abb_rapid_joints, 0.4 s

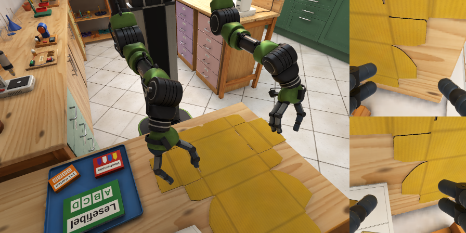R joints -1 25 69 -28 -67 -77, 739 -218 911, 48 27 -83, -12 96 23, 69, tips 0 -44 146, 12 42 147, -12 42 147. L joints -4 26 67 -28 -67 -75, 744 183 911, 48 -28 -83, 15 96 -24, 70, tips 0 44 145, 12 -43 147, -12 -43 147. Torso joints 710. Base. Camera 1006 -332 1407, -68 26 -69, 40 92 -5
T_ROB_R: MoveAbsJ [-1.3,25.3,68.7,-27.6,-67.3,-76.8], vmax, fine, tool0;
T_ROB_R: g_MoveTo 69.4;
T_ROB_R: Set_thumb [0.0,-44.0,145.7];
T_ROB_R: Set_index [11.5,42.5,146.9];
T_ROB_R: Set_middle [-11.5,42.5,146.9];
T_ROB_L: MoveAbsJ [-4.5,26.5,66.9,-28.2,-67.3,-74.9], vmax, fine, tool0;
T_ROB_L: g_MoveTo 69.5;
T_ROB_L: Set_thumb [0.0,43.6,145.5];
T_ROB_L: Set_index [11.5,-43.0,146.7];
T_ROB_L: Set_middle [-11.5,-43.0,146.7];
Set_torso [710.1];
Set_base [0.0,0.0,0.0];

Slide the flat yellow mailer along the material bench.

T_ROB_R: MoveAbsJ [-1.3,25.4,68.0,-27.7,-66.7,-76.5], vmax, fine, tool0;
T_ROB_R: Set_thumb [0.0,-44.0,145.8];
T_ROB_R: Set_index [11.5,42.9,146.9];
T_ROB_R: Set_middle [-11.5,42.8,146.9];
T_ROB_L: MoveAbsJ [-4.5,26.6,66.3,-28.2,-66.9,-74.6], vmax, fine, tool0;
T_ROB_L: g_MoveTo 70.0;
T_ROB_L: Set_thumb [0.0,43.9,145.5];
T_ROB_L: Set_index [11.5,-43.4,146.8];
T_ROB_L: Set_middle [-11.5,-43.4,146.8];
Set_torso [668.1];
Set_base [-0.2,0.2,0.0];
